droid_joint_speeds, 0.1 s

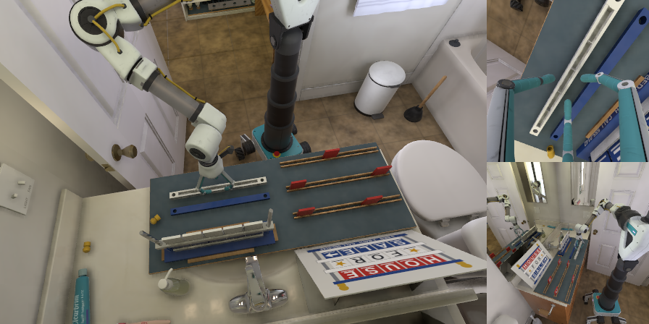R joints 59 86 -102 120 63 -55 58, 337 -472 65, 0 0 -100, 96 -27 0, 56, tips 0 -34 200, 30 17 200, -30 17 199. Torso joints 532. Base. Camera 737 -507 945, -45 16 -88, 42 90 -5

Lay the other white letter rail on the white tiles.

[0.02, -0.09, -0.14, -0.11, -0.07, 0.11, 0.04, 0.68, 0.000, 0.000, 0.000, 0.000, 0.000, 0.000, 0.000, 0.000, 0.000, 0.008, 0.000, 0.000, 0.00]
